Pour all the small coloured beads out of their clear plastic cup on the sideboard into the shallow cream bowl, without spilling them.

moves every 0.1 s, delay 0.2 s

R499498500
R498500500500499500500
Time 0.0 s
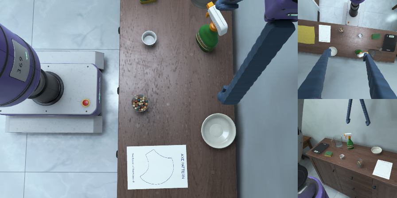C583 R545657298500600500499500600190e441523304

R496502500499498501500
R492507500497495503500
R487513500494491506500
R482519499492488508500
R479522499491487508490
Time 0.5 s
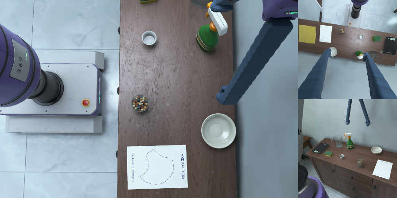C583 R543659298497600497493503600190e441523305

R478523500491486509500
R478523501491486509478
R478524502491486509500
R477524502491486509485
R477523502491485509500
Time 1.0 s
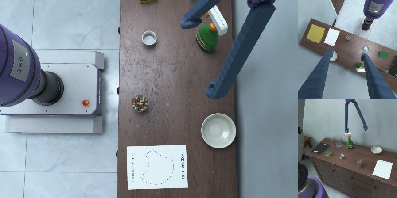C583 R532672298485596478467516593167e448528313

R478524502491485509484
R478524503491486509500
R479524503491486509485
R479525501491486509500
R479525501491486509491
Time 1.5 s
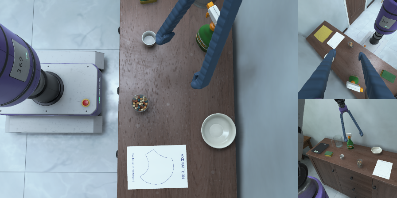C583 R521686299478588457440523577131e454533324

R480525501491486509500
R480525501491486509496
R480525499492486509500
R481526498492486509500
R482525496492486509500
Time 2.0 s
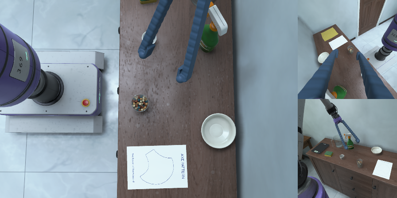C583 R510701299479575437419522554110e460542339

R482526496492485509500
R483526494492485509500
R484525492492486508500
R485526490492486508500
R485526489492486509500
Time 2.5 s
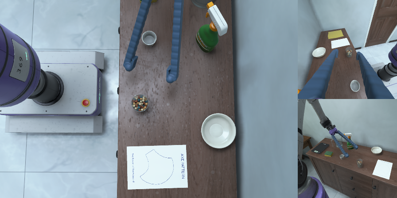C583 R501715297487560421404513526110e466555355

R487523489492487508500
R490520489494489506500
R493513492496493504500
R496506495498496503500
R498502498
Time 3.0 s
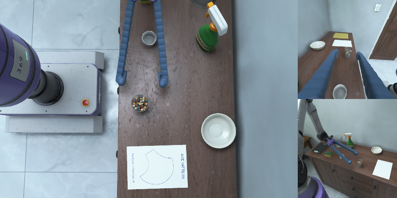C583 R495728291499546411400502502110e472573369

hold
hold
hold
hold
R499498500
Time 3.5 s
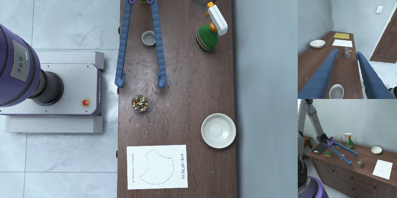C583 R494730290500545411400500499110e473576371

R498497500
hold
hold
hold
R500500496
R499503492
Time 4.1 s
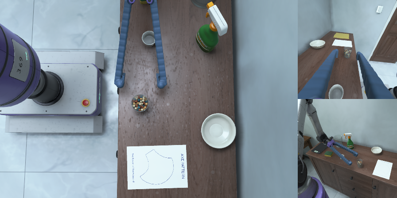C583 R494729290500545411400500500110e473575371

R498508485
R498511480500500500485
R499513475
R499513474500499499482
R499511477500499499500
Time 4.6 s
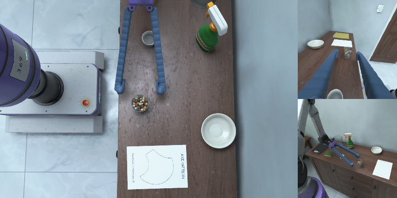C583 R494733284500545411400500500101e476578368

R499508481
R500505488
R499502494
hold
hold
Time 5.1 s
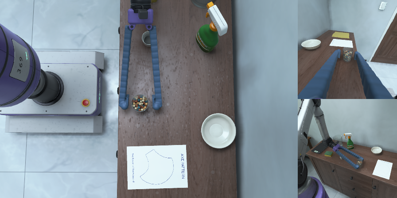C583 R494739273500545411400500500083e482583361

hold
R499499500500500500460
R499499500500500500460
R500498500500500500460
R500498500500500500460
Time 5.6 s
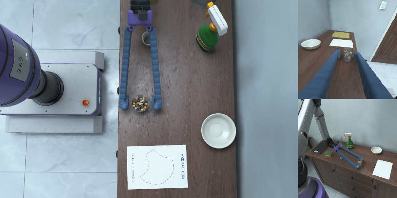C583 R494739272501545411400500499083e482583361

R499498499500500500490
R499499500500500500490
R499498500500500500490
hold
hold
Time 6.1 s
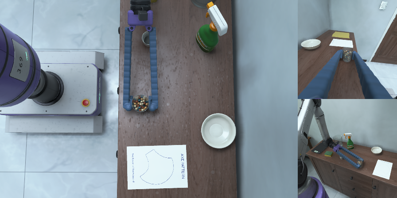C583 R494739272501545411400500499055e482583361

hold
hold
R499496500
R500492500
R505484500502499499500
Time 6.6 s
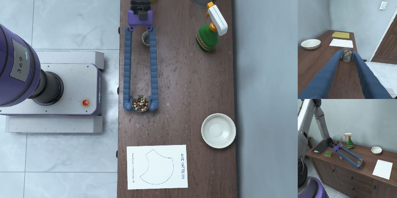C583 R494739272501545411400500499055e482583361

R510476499505498499500
R517472498509497498500
R525473498512495498500
R533478498514493498500
R538483497515493498500
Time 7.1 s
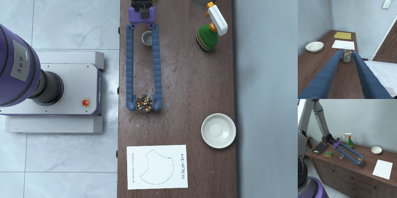C583 R499731272504552414400502496055e477569354

R542487497515492498500
R546489497515492498500
R547491497515492499500
R548493497515492499500
R548495497515492499500
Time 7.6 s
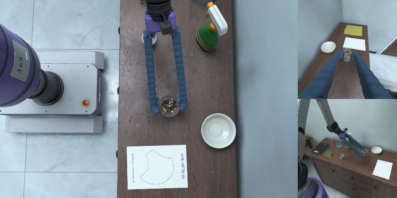C583 R520723271514573433401506485055e465545332

R546497497515492500500
R543499497514493500500
R540502497512493500500
R534504497509494499500
R527504498507496499500
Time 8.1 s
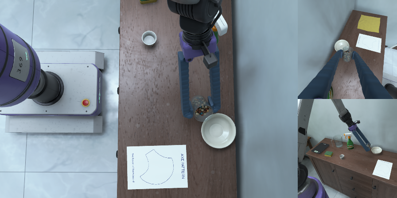C583 R545722270519588457404509475055e462540312

R517502499
R508501499
R502500500
hold
hold
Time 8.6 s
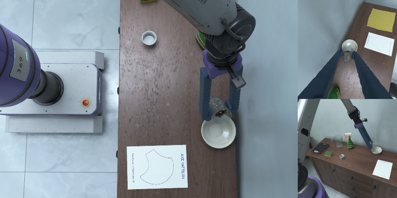C583 R558724269521592467405511471055e466543305

hold
hold
R499498500502500500500
R499499500503500501500
R499500500506500502500
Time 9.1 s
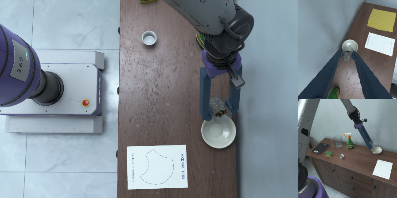C583 R558724269521592467405511470055e466543305

R499502501509501502500
R499503500512501502500
R499503500514501502500
R500505501515501502500
R500506500516501502500
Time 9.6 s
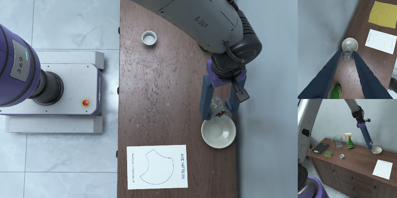C583 R558726269517596478404511473055e466544298

R500506500517502502500
R500505499518502502500
R501504499518501502500
R501503498518501501500
R501501498516502501500
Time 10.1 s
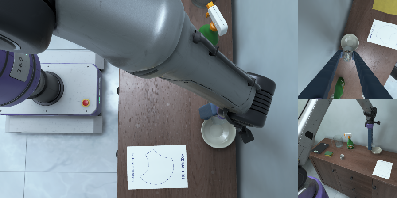C583 R558730269512599506403513480055e469550282

R500498498514502501500
R500497498512501501500
R500497498511501500500
R499498498510501500500
R499498498509501501500
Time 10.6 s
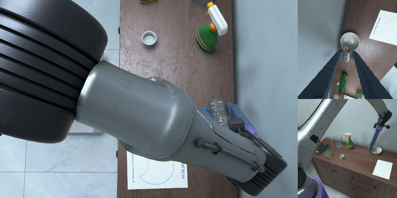C583 R559731268509594532402514486055e472561265

R500498499509501501500
R500498498509501501500
R500497498509501500500
R500496498509501500500
R499496499509501500500
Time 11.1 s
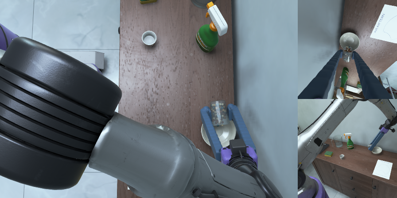C583 R559730267507588547401513490055e474570255

R499496499509501501500
R499496498509501501500
R500496498509501500500
R500496498509501500500
R500495498508501500500
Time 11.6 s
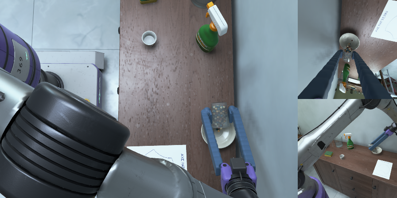C583 R559729266506580560401513493055e476580245

R500494498508501500500
R499494498509501500500
R500494497509501500500
R500495498509501501500
R500495499509501500500
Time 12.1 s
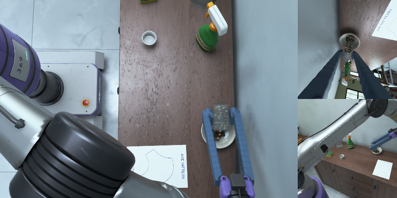C583 R560727265506570571401513497055e477591237

R499496498509501500500
R499495497509501500500
R500495498508501500500
R500496498508501500500
R500496498507501500500
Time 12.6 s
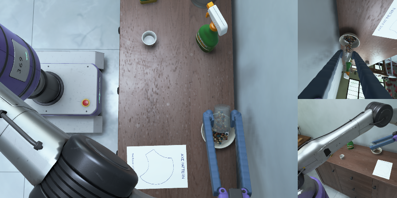C583 R560725264506559581401511500055e477605230

R499497498505501500500
R499497499503501500500
R499498500
hold
hold
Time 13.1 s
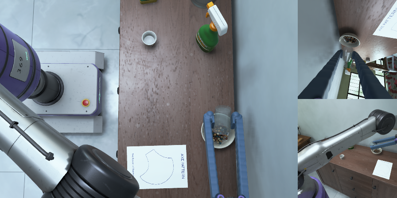C583 R560724263507550586401510502054e477614226

hold
hold
hold
R498496500
R496493501498500500500
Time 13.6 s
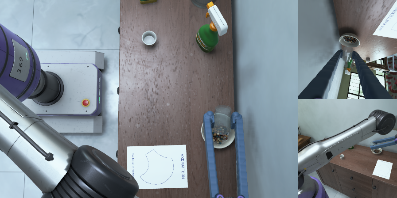C583 R560725263507550586401510502054e477614226

R492490501494501499500
R489488502489502499500
R487489502485502500500
R486491502483501501500
R486493502482501501500
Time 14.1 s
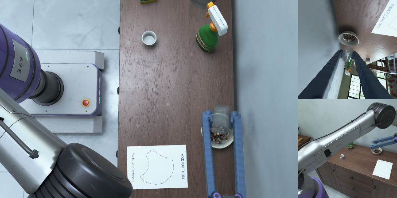C583 R559722264510554584401512504054e474600228

R484493502481501502500
R482494502480501502500
R480496503480502502500
R478497503480502502500
R477497503480502502500
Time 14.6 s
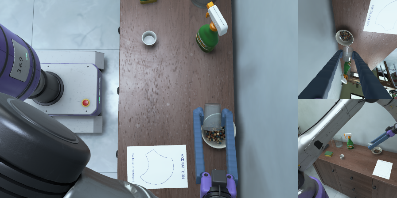C583 R550719265514578561401514505054e465566244

R476499504479501502500
R475500504479501503500
R475501504480502503500
R475502504480502503500
R476502504481502503500
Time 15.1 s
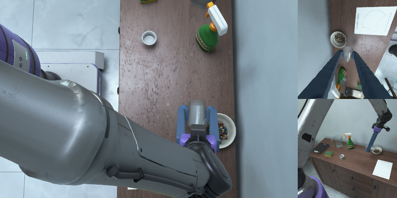C583 R538719266516594529401516504054e453540267

R479501504483502503500
R481502503486501503500
R483503503487501503500
R484502503488502502500
R485501503489502502500
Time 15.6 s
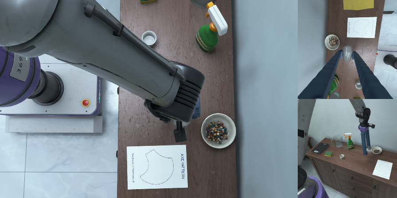C583 R526721268514599497401514502054e447529287

R484502502489501502500
R484503501488501502500
R483503502487501502500
R482503502486501502500
R481503502485502502500
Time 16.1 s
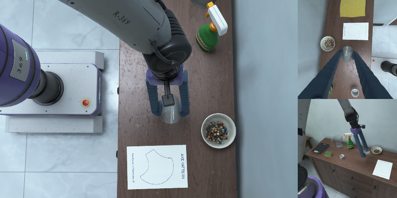C583 R518723269511596476401512502054e448528300

R480504502483502503500
R479506503481501503500
R480506503480501503500
R480506503480501503500
R481507502480502503500
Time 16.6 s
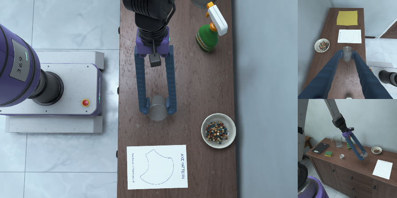C583 R508726270508586449400509500054e456535318

R483508502480502504500
R484509502480501504500
R486510502481500503500
R488513502484500502500
R490516502488500502500
